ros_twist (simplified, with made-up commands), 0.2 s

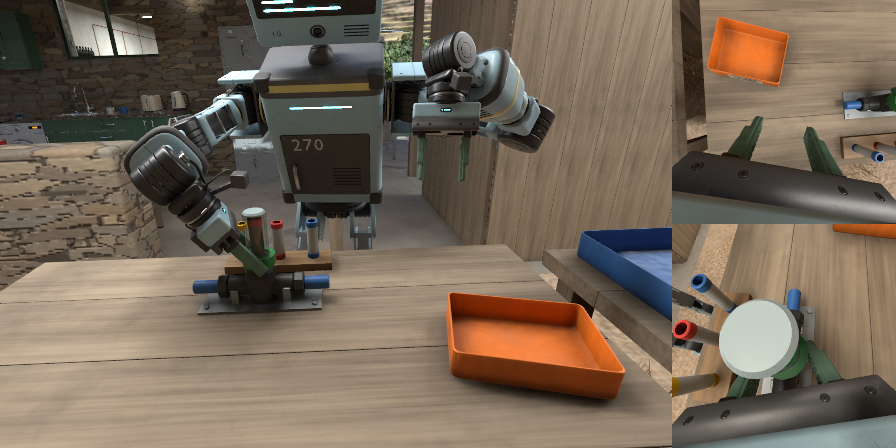R 627 -58 84, -25 53 -81, 90 43 0, 58. L 543 269 220, 38 -5 -92, -14 -99 0, 58. Camera 1199 158 380, -92 -11 -36, -11 99 -3

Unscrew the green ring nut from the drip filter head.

right_twist: {linear: {x: -0.004, y: -0.003, z: 0.001}, angular: {x: 0.00, y: 0.00, z: 0.02}}
right_gripper: {position: 0.071}
left_twist: {linear: {x: 0.000, y: 0.000, z: 0.000}, angular: {x: 0.00, y: 0.00, z: 0.00}}
left_gripper: {position: 0.058}
